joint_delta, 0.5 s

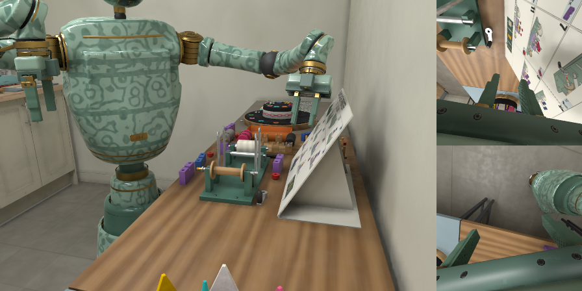R joints 102 64 -77 125 -125 129 -57, 387 -273 281, 0 0 -100, -96 29 0, 110. L joints 77 49 -54 76 120 -99 -5, 607 309 218, 25 -41 -88, 83 56 -3, 34. Torso joints 320. Base. Camera 1240 -286 424, -84 46 -30, 49 87 -3

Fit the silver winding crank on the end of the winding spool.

L530476396521483489900500 B500500500
